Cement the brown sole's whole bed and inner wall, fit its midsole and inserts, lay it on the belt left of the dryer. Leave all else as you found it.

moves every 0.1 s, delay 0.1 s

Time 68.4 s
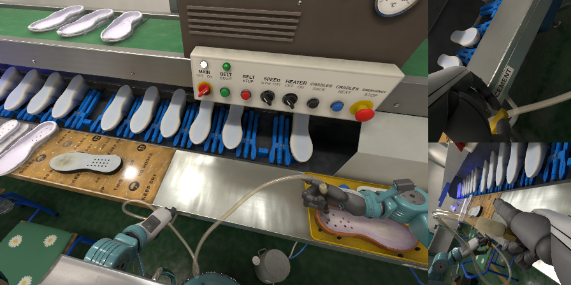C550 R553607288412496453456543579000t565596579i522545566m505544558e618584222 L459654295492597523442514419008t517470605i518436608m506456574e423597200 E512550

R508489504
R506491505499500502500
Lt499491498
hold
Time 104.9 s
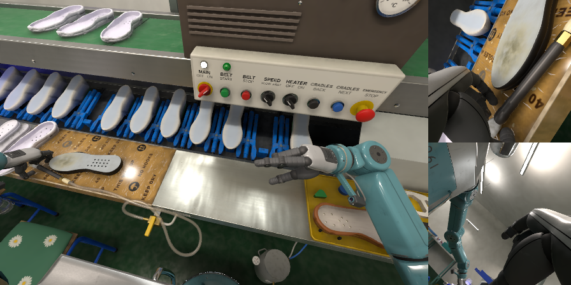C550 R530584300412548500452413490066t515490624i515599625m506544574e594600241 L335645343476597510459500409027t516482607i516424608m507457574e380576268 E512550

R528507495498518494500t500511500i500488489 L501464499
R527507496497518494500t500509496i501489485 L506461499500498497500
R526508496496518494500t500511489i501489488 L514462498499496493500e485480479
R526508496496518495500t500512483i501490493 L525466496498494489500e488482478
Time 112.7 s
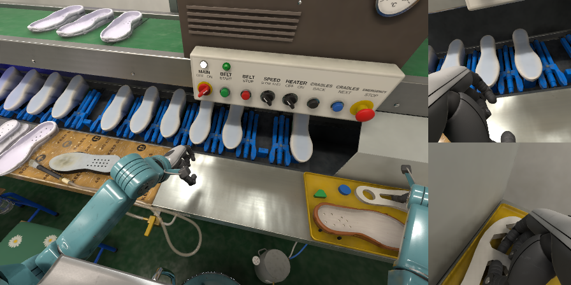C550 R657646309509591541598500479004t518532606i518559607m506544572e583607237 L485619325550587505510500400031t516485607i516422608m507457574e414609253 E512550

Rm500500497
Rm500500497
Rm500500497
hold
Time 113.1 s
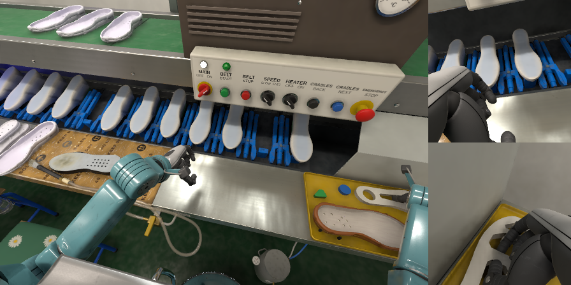C550 R657646309509591541598500479004t518533606i519559608m506544568e583607237 L485619325550587505510500400031t516485607i516422608m507457574e414609253 E512550

R500492500m501500497
R500478500
R496471498m500500497
R490473495
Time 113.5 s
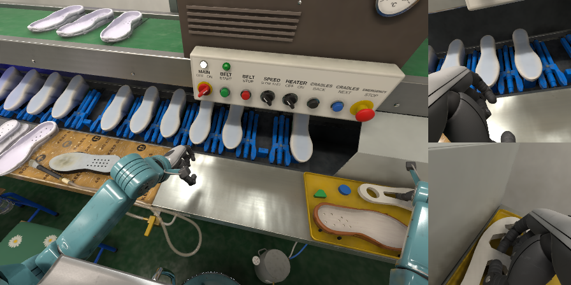C550 R657639309509591542598500479004t518533606i519559608m507544565e583607237 L485619325550587504510500400031t516485607i516422608m507457574e414609253 E512550

R479483490e491506488
R468492484m500501499e490509475
R460498481500500501500e491509465
R457500480e491508464
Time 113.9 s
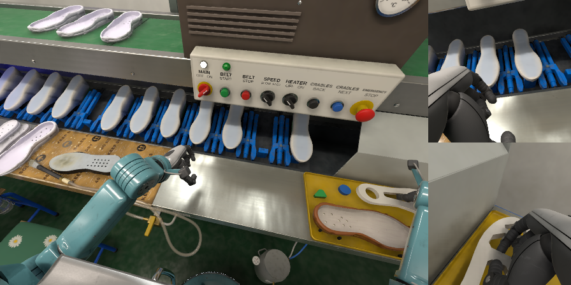C550 R645634303509591541598500479004t518533606i519559608m506544563e579610228 L485619325550587504509500400031t516485607i516422608m507457574e414609253 E512550

R457501480500499502500e491506465
R457502480e490504467
R458501480500499502500e492501467
R458501480e493500469
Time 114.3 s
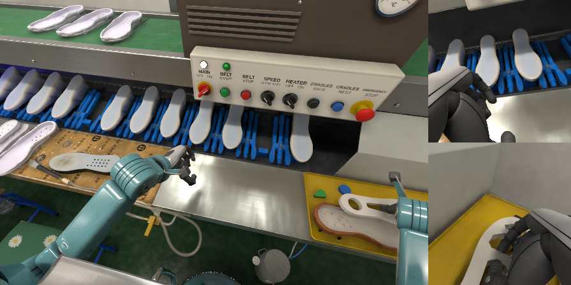C550 R627634295507591542598502480004t518533606i519559608m506545563e575612213 L485619325550587505509500400031t516485607i516422608m507457574e414609253 E512550

R466503483e493499475
R478508490e496499483
R490509496500500501500e499498491
hold
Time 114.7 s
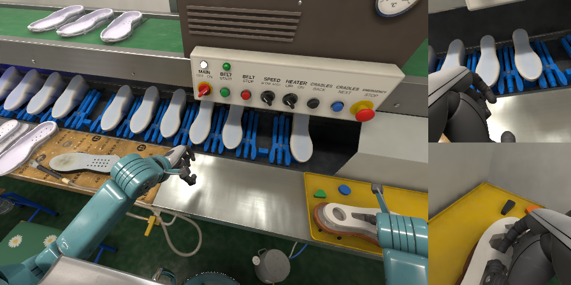C550 R616637290506591542598503480004t518533606i519559608m506545563e573611206 L485619325550587505509500400031t516485607i516422608m507457574e414609253 E512550

hold
R500500500
hold
R500501500
R500505500499500500500
R501509499499500499500
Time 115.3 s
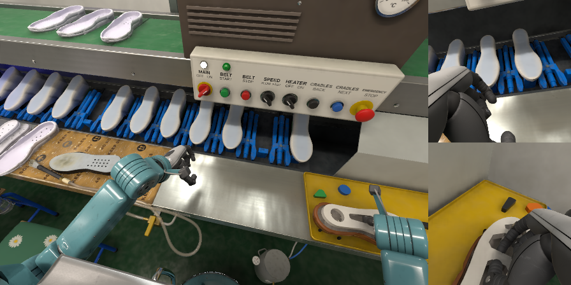C550 R616637290506591542598503480004t518533606i519559608m506545563e573611205 L485619325550587504510500400031t516485607i516422608m507457574e414609253 E512550

R501510500
R500510500
R500510500500501500500
R500509500
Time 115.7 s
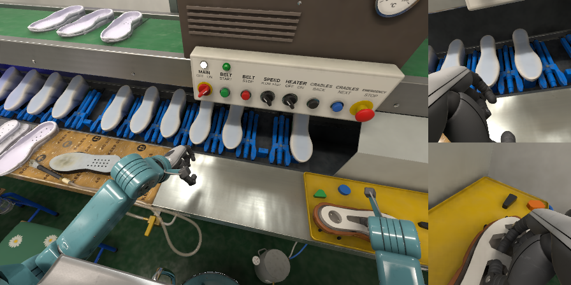C550 R617641290507591541598502480004t518533606i519559608m506545563e572611205 L485619325550587505510500400031t516485607i516422608m507457574e414609253 E512550

R500506500
hold
hold
hold
R500500500t500508496i501491495
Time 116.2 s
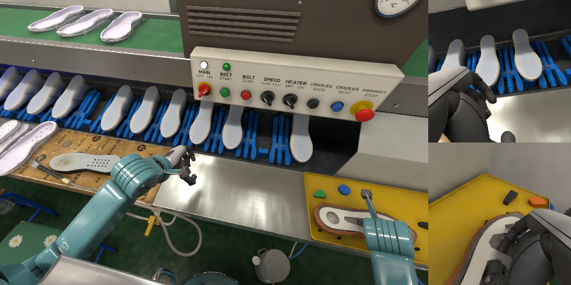C550 R617644290507591541598502479005t518533606i519560608m506545563e571612205 L485619325550587505510500400031t516485607i516422608m507457574e414609253 E512550

Rt500503499i500497499
Rt500499500i500501500
R500500500t500498500
Rt500497501i500502500
Rt500497501i500502500
Rt500497500i500503500
Rt500499499i500503499m500499503
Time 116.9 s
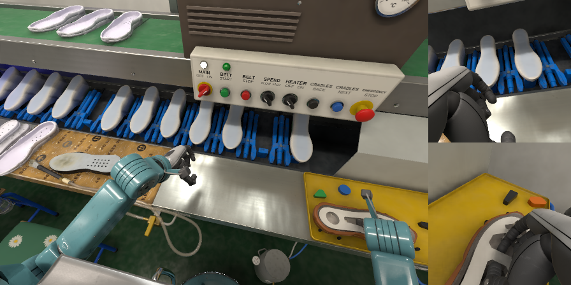C550 R617644290507591541598502479010t518529607i519563608m506545563e571612205 L485619325550587505510500400031t516485607i516422608m507457574e414609253 E512550

Ri499502499m500500506
Rm500500506
R500498500m500500506
R500489500m500500505
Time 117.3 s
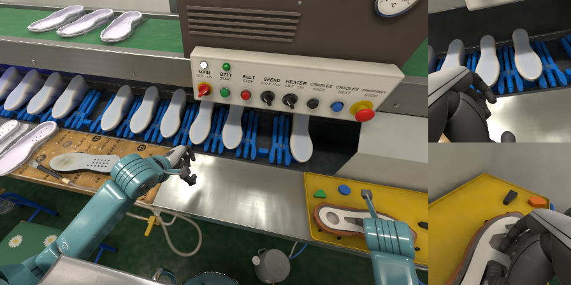C550 R617643290507591541598502479011t518529606i518565608m506544570e571612205 L485619325550587505510500400031t516485607i516422608m507457574e414609253 E512550

R500480503t499497500i499503500m500499504
R498479516499500499500t499492501i499509500m500500503e507502521
R495483532498500499500t498489501i499512500e507503537
R492491545497499500500t498491501i499509500e509500548
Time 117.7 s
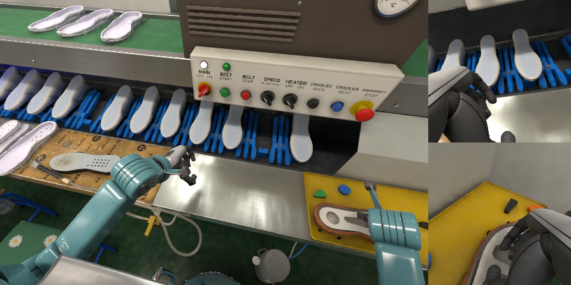C550 R616635296508591540598501479021t517522607i517572608m506544574e573612213 L485619325550587505510500400031t516485607i516422608m507457574e414609253 E512550

R491498552498499500500e512495551
R492506550498500499500t500498500e508493547
R493512544498500499500e505492540
R495510527e504495524
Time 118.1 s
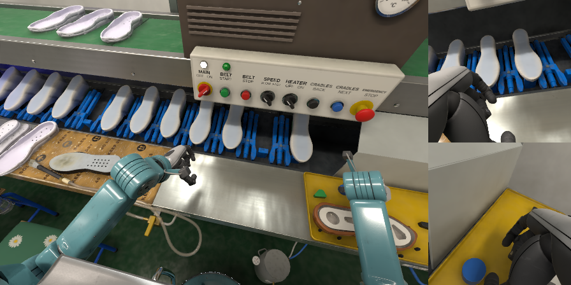C550 R613637315508593537598500479029t516517607i516577608m506544574e576611229 L485619325550587505510500400031t516485607i516422608m507457574e414609253 E512550

Re502498508
hold
hold
R500500500
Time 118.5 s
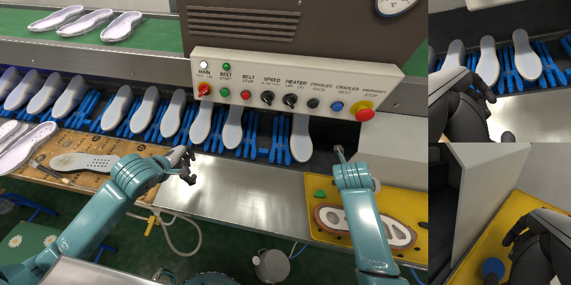C550 R612638319508593536598499480029t516517607i516577608m506544574e577609235 L485619325550587505510500400031t516485607i516422608m507457574e414609253 E512550

R500505501
R501513501500499501500
R501518500
R500517500
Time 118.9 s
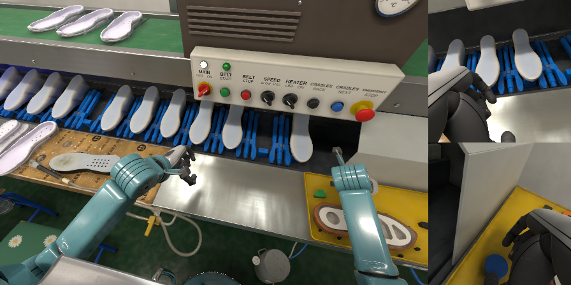C550 R612642320507593536598500481029t516517607i516577608m506544574e577609235 L485619325550587505510500400031t516485607i516422608m507457574e414609253 E512550

R499512500
hold
hold
hold
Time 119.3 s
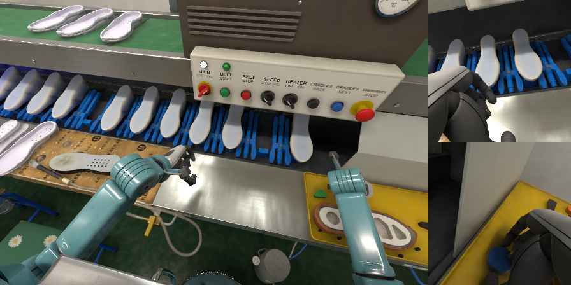C550 R612646320507593537598500481029t516517607i516577608m506544574e576610234 L485619325550587505510500400031t516485607i516422608m507457574e414609253 E512550

Rt501507499i501494500
Rt501511499i501489500
Rt500503499i500498499
Ri500499500
Ri500498499
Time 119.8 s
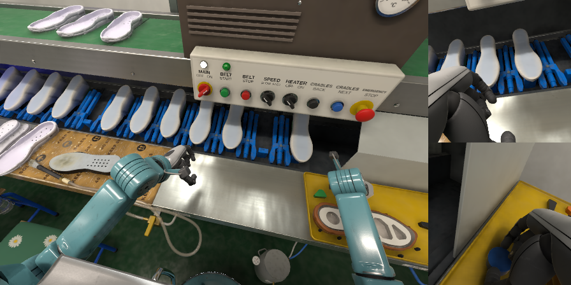C550 R612646319507593537598500481020t517522607i517571607m506544574e576610234 L485619325550587505510500400031t516485607i516422608m507457574e414609253 E512550

Rt500501499i501495499m500500497
Ri501495499
Rt501504499i501495499m500500497
Rm500500497
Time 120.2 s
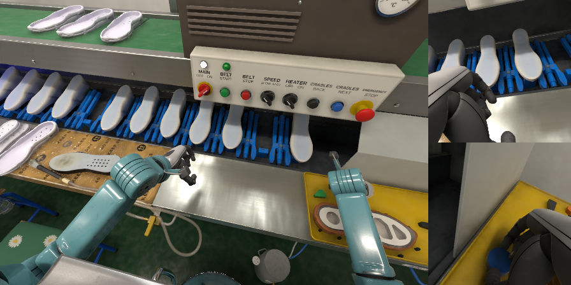C550 R612646319507593537598500481019t517522606i517568607m506544572e576610234 L485619325550587505510500400031t516485607i516422608m507457574e414609253 E512550

Rt500504499m500500497
Ri500495499m500500497
R500498500t499503499m500500497
R500488499m500500497
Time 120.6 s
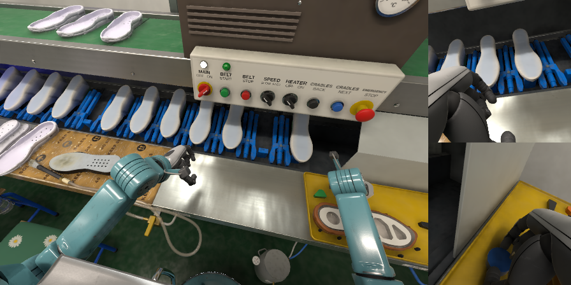C550 R612646319507593536598500481018t517523606i517569608m506544568e576610234 L485619325550587505510500400031t516485607i516422608m507457574e414609253 E512550

R499478498
R491476490500499500500m500500497
R482481481e498504485
R476489474e494505478
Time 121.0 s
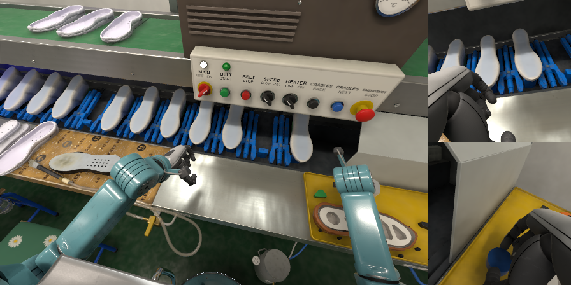C550 R610638316507593537598500481018t517523607i517569608m506544565e576610233 L485619325550587504509500400031t516485607i516422608m507457574e414609253 E512550

R473496471500500501500m500501498e490506474
R471500470
R471501470500500502500
R473501471500501502500
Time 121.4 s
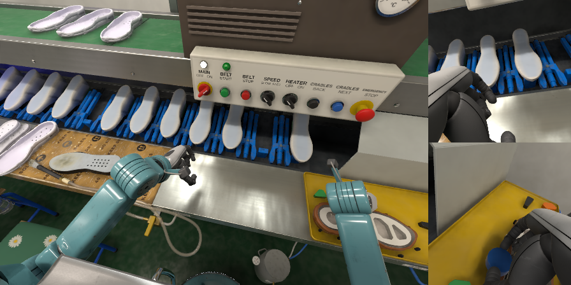C550 R597636303505593537598502482018t517524607i517569608m506545562e571613219 L485619325550587504509500400031t516485607i516422608m507457574e414609253 E512550

R476502474500501502500
R483504481
R489505489500501501500
R495504495
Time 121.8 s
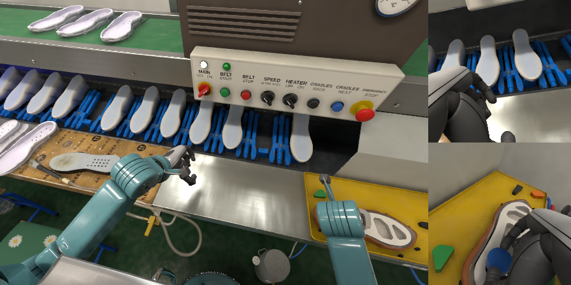C550 R589637295504593537598504481018t517524607i517569608m506545562e567613212 L485619325550587505509500400031t516485607i516422608m507457574e414609253 E512550

Re502500499
hold
hold
hold
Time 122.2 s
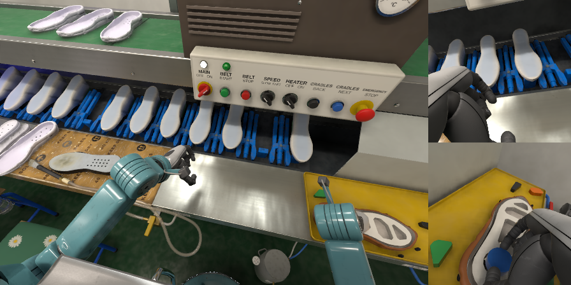C550 R588637294504593537598504480018t517524607i517569608m506545562e566613211 L485619324550587504510500400031t516485607i516422608m507457574e414609253 E512550

R502501501
R503503502500500499500
R502505501
R501506500
R500504500
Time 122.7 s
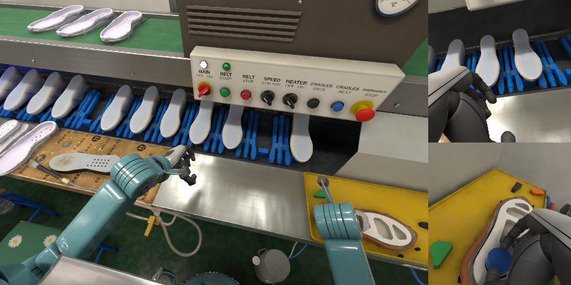C550 R589639295505593537598503480018t517524607i517569608m506545562e566613211 L485619324550587505510500400031t516485607i516422608m507457574e414609253 E512550

hold
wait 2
Rt500501499i501497499
Rt499500500i500499500
Rt500499500i500501500
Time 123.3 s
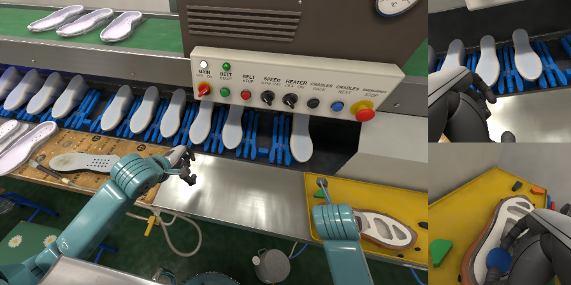C550 R589639295505593537598503480019t517523607i517569608m506545562e566613211 L485619325550587505510500400031t516485607i516422608m507457574e414609253 E512550

Rt500498500i500502500
Rt500497500i500502500
Rt500497500i500503500
Rt499494500i499507499m500499504
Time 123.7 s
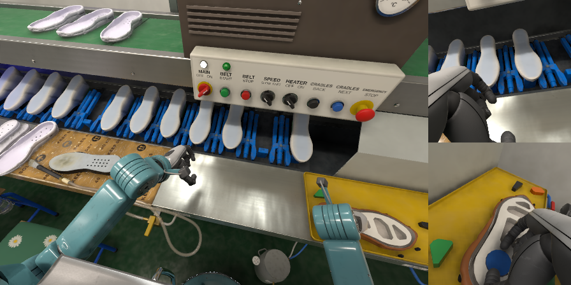C550 R589639295505593537598503480023t517520607i517572608m506545562e566613211 L485619324550587505510500400031t516485607i516422608m507457574e414609253 E512550

Rt499496500m500498507
Rm500499509
Ri500501500
R505496498500499500500m500500505
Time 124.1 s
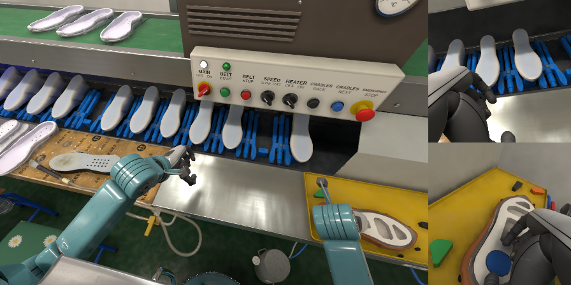C550 R589639295505593537598503480029t516516607i516578607m506543571e566613211 L485619325550587505510500400031t516485607i516422608m507457574e414609253 E512550

R513487496499497500500m500500503
R526485492498494500500
R540490488497490500500e534490482
R550496484497488500500e541485474
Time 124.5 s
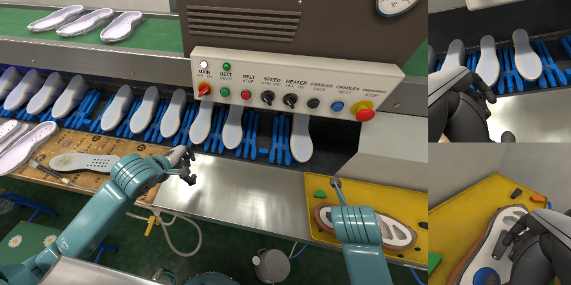C550 R599635291502594535599503488029t516516607i516577607m506543574e575611207 L485619325550587504509500400031t516485607i516422608m507457574e414609253 E512550

R554499483497488500500e540482473
R553500483497488499500e537480474
R553500484496488499500e534477475
R553499484496488499500e532475478
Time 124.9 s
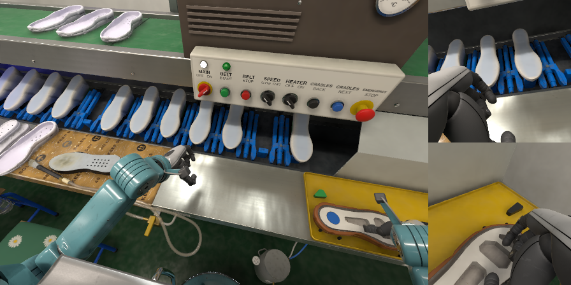C550 R621635284496595530600502506029t516516607i516577607m506543574e591603196 L485619325550587504509500400031t516485607i516422608m507457574e414609253 E512550

R553500483497489499500e530474479
R552500483497489499500e528473481
R552500484497488499500
R553500484497488498500
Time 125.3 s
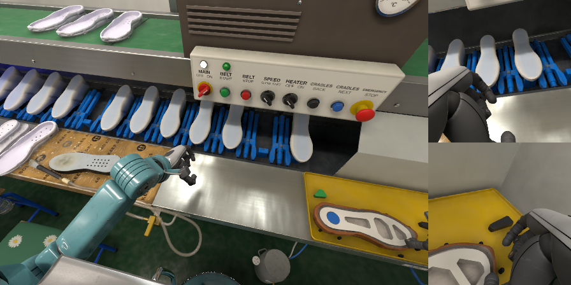C550 R643635277492597525597502523029t516516607i516577607m506543574e603591188 L485619325550587505509500400031t516485607i516422608m507457574e414609253 E512550

R553500483497488498500
R551504484497488498500
R548511485497488498500
R537512488497491498500
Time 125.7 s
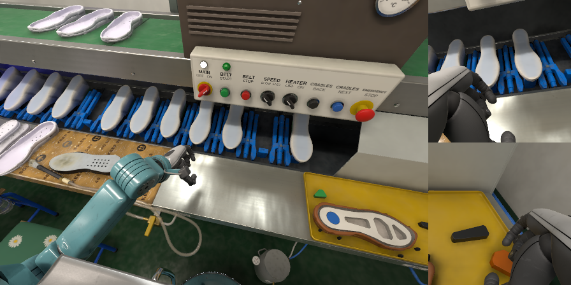C550 R662636271491598519592501538029t516516607i516577607m506543574e610583186 L485619325550587505509500400031t516485607i516422608m507457574e414609253 E512550

R518506494499495499500
hold
R500500499
hold
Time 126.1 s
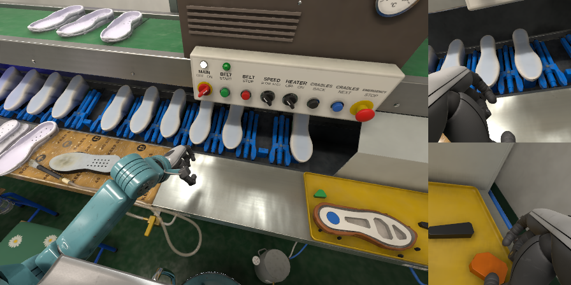C550 R670638268491598517590501544029t516516607i516577607m506543574e614579188 L485619325550587504510500400031t516485607i516422608m507457574e414609253 E512550

R500502500
R499509501499501499500
R499517501
R499518501e498506504
